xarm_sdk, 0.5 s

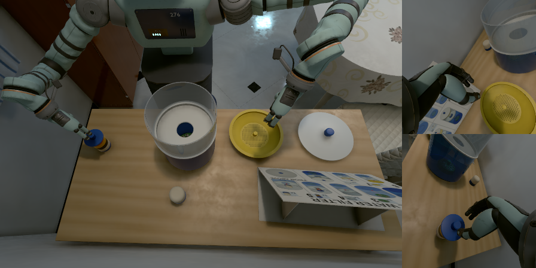R 443 -294 157, -10 -3 -99, 61 79 -9, 33, tips 12 16 104, 17 62 105, 3 62 105. L 439 323 262, -18 -6 -98, -91 39 15, 25, tips 13 -21 104, 18 -58 105, 4 -58 105. Base. Camera 734 145 783, -41 -4 -91, -2 100 -4
right.set_servo_cartesian([443.5, -293.6, 157.5, -175.1, -3.1, 141.9])
right.set_gripper_position(347)
right.move_thumb(12.1, 16.4, 104.2)
right.move_index(17.4, 62.0, 105.1)
right.move_middle(3.1, 61.8, 105.0)
left.set_servo_cartesian([439.2, 323.1, 262.4, 171.5, -7.1, -112.4])
left.set_gripper_position(260)
left.move_thumb(12.9, -20.6, 104.5)
left.move_index(18.1, -58.0, 105.4)
left.move_middle(3.7, -57.7, 105.0)
base.move(0.0, 0.0, 0.0)

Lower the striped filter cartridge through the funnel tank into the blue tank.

right.set_servo_cartesian([444.8, -293.1, 134.2, -175.1, -3.1, 141.9])
right.set_gripper_position(344)
right.move_thumb(12.3, 16.9, 103.9)
right.move_index(17.3, 62.1, 105.1)
right.move_middle(3.1, 61.9, 105.0)
left.set_gripper_position(265)
left.move_thumb(13.1, -20.7, 104.5)
left.move_middle(3.7, -57.6, 104.8)
